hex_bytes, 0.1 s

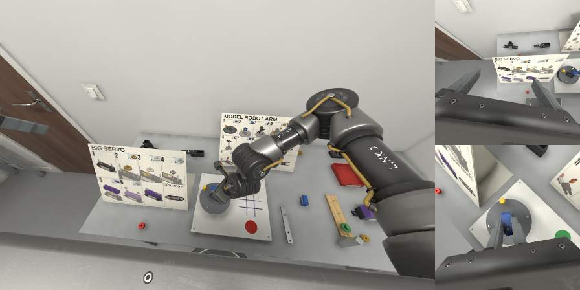R -1 579 244, -37 88 29, 61 0 80, 19. L -443 206 247, -2 84 54, 93 22 -30, 110. Base. Head 5 50. Camera 727, 0 77 64, 100 0 0

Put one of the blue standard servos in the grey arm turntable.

7E27F5847800800800FF1800800800800800800000800800800800800
